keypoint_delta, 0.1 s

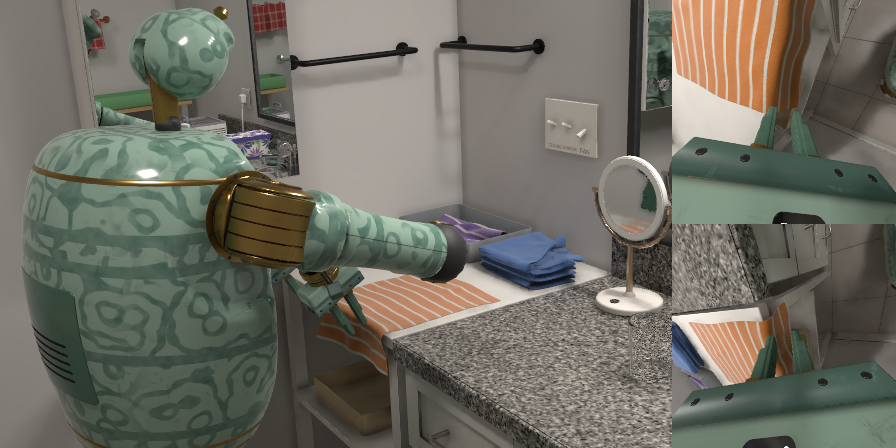R -10 615 1452, 40 88 24, -78 47 -43, 21. L -99 620 1634, 44 88 16, -77 47 -44, 21. Base. Camera 1508, -2 28 96, 100 7 0

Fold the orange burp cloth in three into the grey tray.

R496486497 L497486498496503498503499502 B500500500
